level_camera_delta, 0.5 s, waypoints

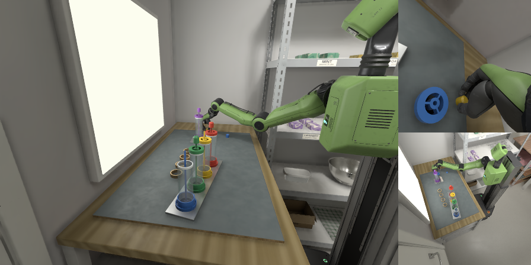R 55 383 1204, 17 96 24, -81 0 58, 13, tips 15 33 124, 23 60 125, 6 62 125, -10 41 63. Base. Camera 412, 0 32 95, 100 0 0

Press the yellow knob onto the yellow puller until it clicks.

R485451489501495500487t502513496i499492498m500494497r500500495 B500500500
